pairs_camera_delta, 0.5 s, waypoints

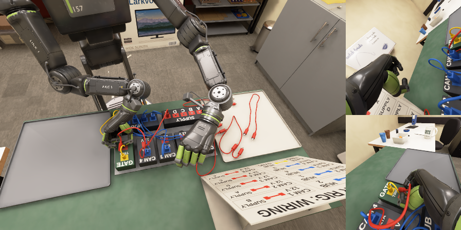R -191 118 592, 11 93 34, -96 19 -19, 10, tips 17 29 107, 18 64 108, 6 44 74, -10 40 66, -22 39 59. L 39 145 483, -17 91 39, 57 -23 79, 13, tips 17 -27 107, 17 -67 108, 6 -43 75, -10 -40 66, -21 -39 60. Base. Camera 625, 5 -56 -82

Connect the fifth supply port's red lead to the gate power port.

R: position x=-1 y=+0 z=+1 rotation rx=-0.7 ry=+1.7 rz=+2.3 grip=-1 thumb thumb_x=+0 thumb_y=+1 thumb_z=+0 index index_x=+0 index_y=+0 index_z=+0 middle middle_x=+0 middle_y=+0 middle_z=+0 ring ring_x=+0 ring_y=+0 ring_z=+0 little little_x=+0 little_y=+0 little_z=+0 | L: position x=+0 y=+0 z=+0 rotation rx=+0.0 ry=+0.1 rz=+0.0 grip=+1 thumb thumb_x=+0 thumb_y=+0 thumb_z=+0 index index_x=-1 index_y=+0 index_z=+0 middle middle_x=+0 middle_y=+0 middle_z=+0 ring ring_x=+0 ring_y=+0 ring_z=+0 little little_x=+0 little_y=+0 little_z=+0 | base forward=+0 left=+0 turn_left=+0.0
